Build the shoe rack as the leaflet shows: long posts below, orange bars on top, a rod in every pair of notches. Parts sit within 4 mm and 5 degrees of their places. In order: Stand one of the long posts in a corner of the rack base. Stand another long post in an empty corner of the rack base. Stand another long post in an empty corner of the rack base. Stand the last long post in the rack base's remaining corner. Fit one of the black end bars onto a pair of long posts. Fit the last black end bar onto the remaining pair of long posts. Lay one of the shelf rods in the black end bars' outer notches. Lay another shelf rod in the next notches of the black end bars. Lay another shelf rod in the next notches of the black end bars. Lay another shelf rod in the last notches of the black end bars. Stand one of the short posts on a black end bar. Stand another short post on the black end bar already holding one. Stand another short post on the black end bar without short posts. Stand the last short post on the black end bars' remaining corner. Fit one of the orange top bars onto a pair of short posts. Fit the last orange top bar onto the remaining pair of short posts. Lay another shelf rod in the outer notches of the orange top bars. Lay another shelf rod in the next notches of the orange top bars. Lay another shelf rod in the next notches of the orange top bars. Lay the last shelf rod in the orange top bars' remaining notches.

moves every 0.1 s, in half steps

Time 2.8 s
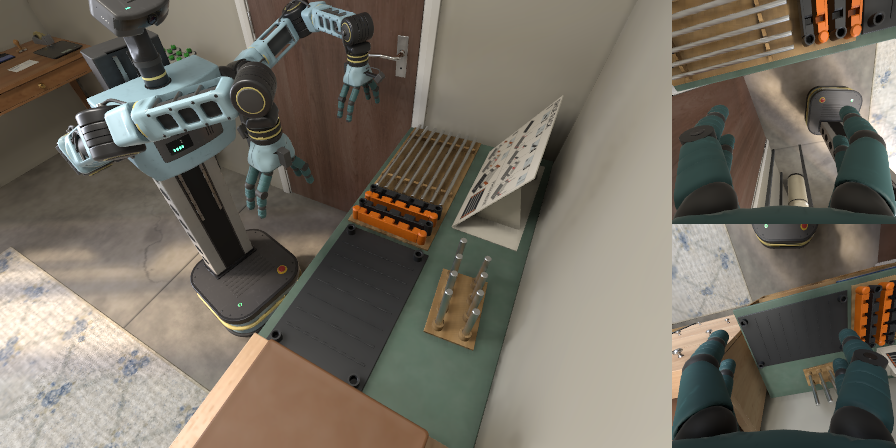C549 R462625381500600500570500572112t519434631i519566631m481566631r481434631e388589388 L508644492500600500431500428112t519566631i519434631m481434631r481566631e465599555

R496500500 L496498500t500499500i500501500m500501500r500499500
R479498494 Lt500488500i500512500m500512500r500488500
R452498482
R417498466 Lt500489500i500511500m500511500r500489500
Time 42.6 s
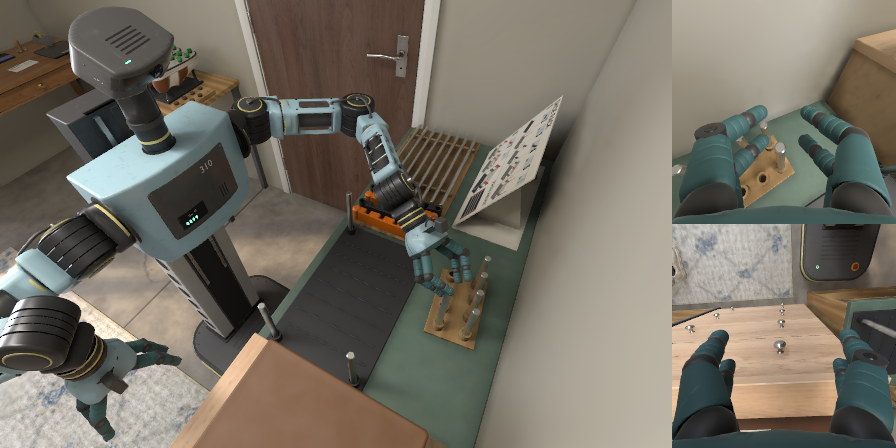C549 R406650293500600500556500583112t519434631i519566631m481566631r481434631e335623289 L548658341547550428416500445034t519525631i519475631m481475631r481525631e505629456

L507500508
hold
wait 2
L498514500
L500528500498500500500
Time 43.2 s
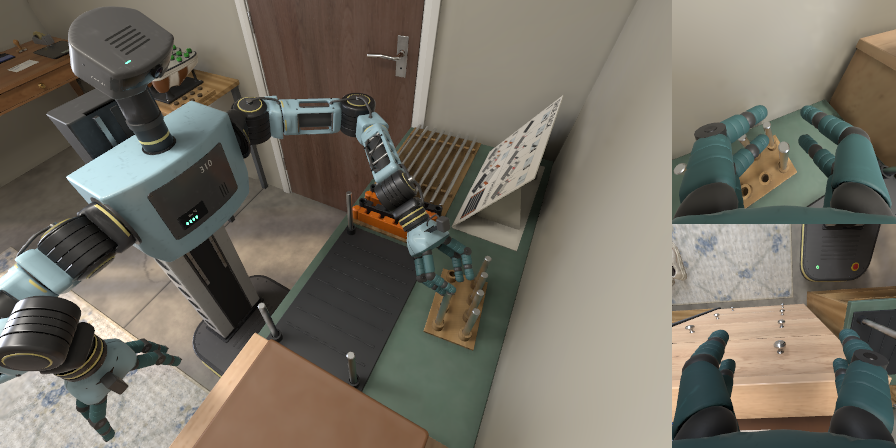C549 R406650293500600500556500583112t519434631i519566631m481566631r481434631e335623289 L549658342548550428417500445034t519525631i519475631m481475631r481525631e505630456

L500536500
L498536502
L498532502
L498528502
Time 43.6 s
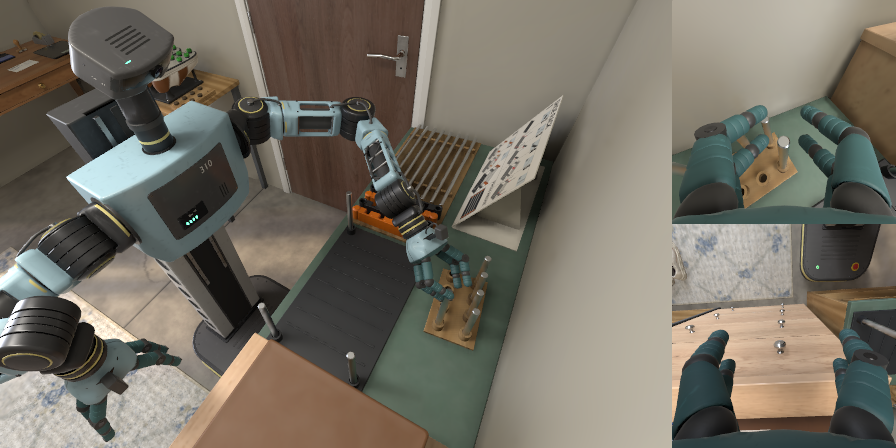C549 R406650293500600500556500583112t519434631i519566631m481566631r481434631e335623289 L549664342548550427417500445034t519525631i519475631m481475631r481525631e505633456

L498520502
hold
hold
hold
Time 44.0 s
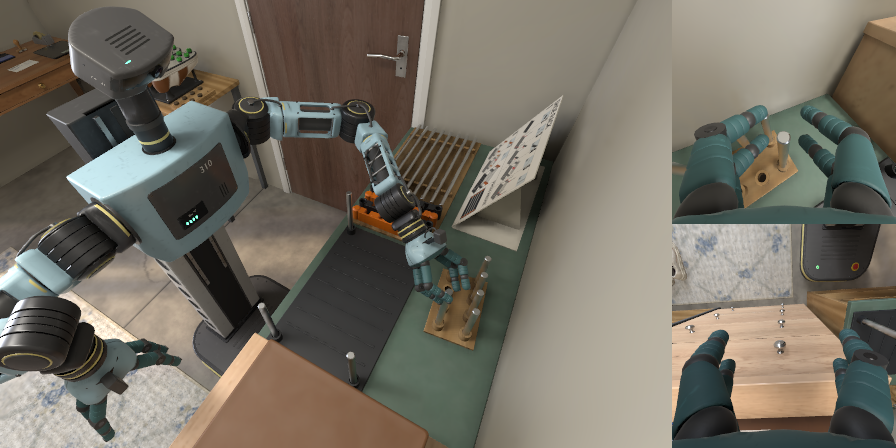C549 R406650293500600500556500583112t519434631i519566631m481566631r481434631e335623289 L549667342548550427417500445034t519525631i519475631m481475631r481525631e504634456

hold
Lt500493500i500507500m500508502r500491501
Lm500518494r500482494
Lm500518494r500482494
Lm500518493r500482493
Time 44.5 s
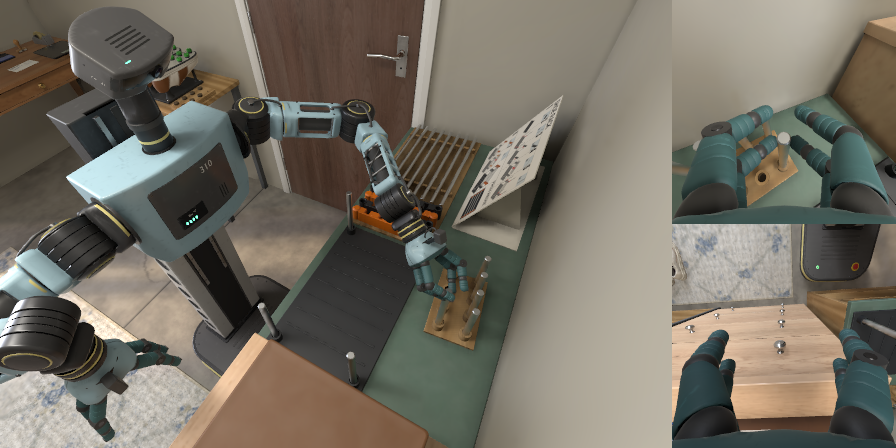C549 R406650293500600500556500583112t519434631i519566631m481566631r481434631e335623289 L549667342548550427417500445021t519518631i519481631m481486629r481514629e504634456

Lm500517492r500483492
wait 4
L498472502
L498444506e504472502
L496414522e502458522
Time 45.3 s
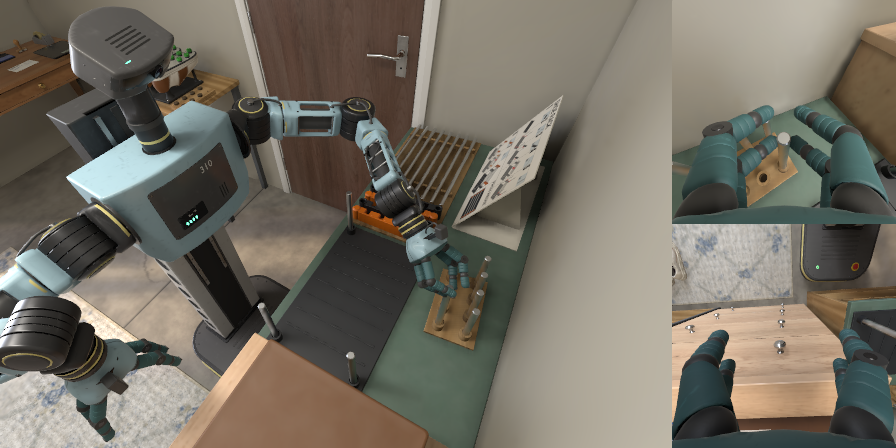C549 R406650293500600500556500583112t519434631i519566631m481566631r481434631e335623289 L549662342548550427417500445020t519518631i519482631m481487629r481513629e505633456

L490406547500498500500e497454540
L482434584
L479472616500496500500
L476504636502496500500
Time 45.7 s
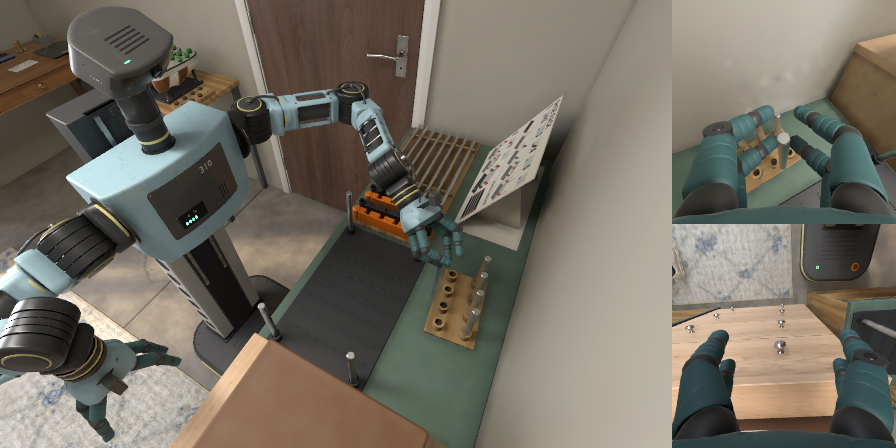C549 R406650293500600500555500583112t519434631i519566631m481566631r481434631e335623289 L546652356549549428418500443020t519518631i519482631m481487629r481513629e503627467

L475520644502496500500
L473524645502496502500
L473526641
L475522622500496502500
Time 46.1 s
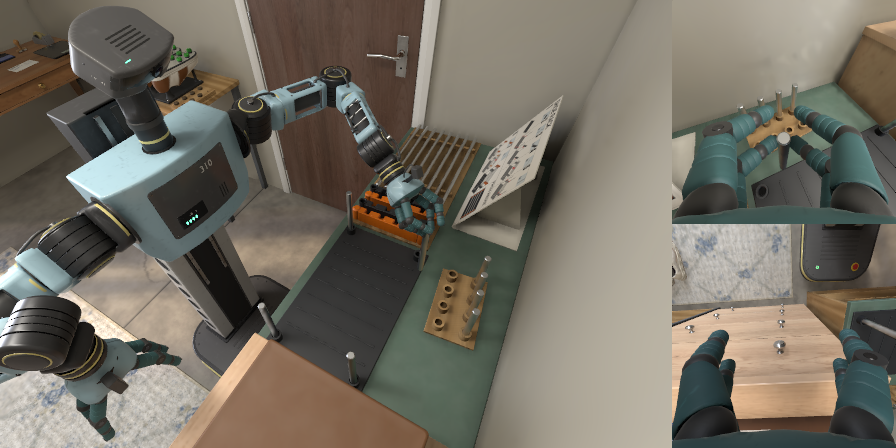C549 R406650293500600500556500583112t519434631i519566631m481566631r481434631e335623289 L542656379551550430419500442020t519518631i519482631m481487629r481513629e491625488

L480518600
L487512563
hold
hold
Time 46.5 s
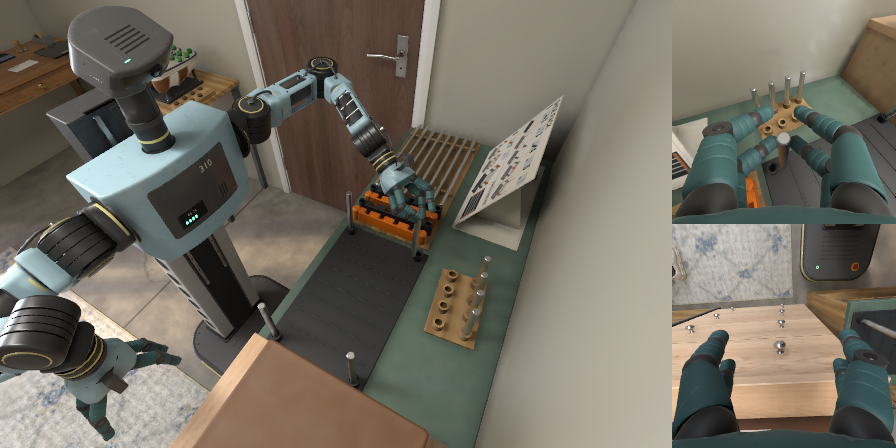C549 R406650293500600500556500583112t519434631i519566631m481566631r481434631e335623289 L540658389551550430420500441020t519518631i519482631m481487629r481513629e482622498

hold
L496500502
hold
hold
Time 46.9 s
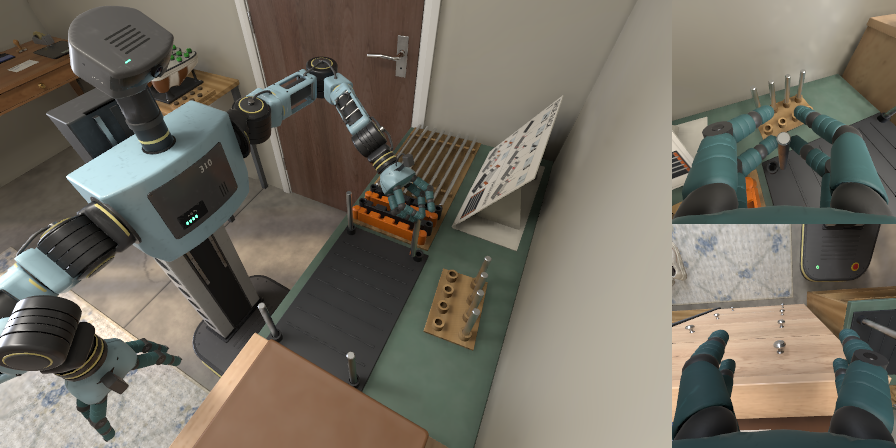C549 R406650293500600500556500583112t519434631i519566631m481566631r481434631e335623289 L540658390551550430420500441020t519518631i519482631m481487629r481513629e481622498

L509500509
L519500519
L526502524
L524502522498500498500
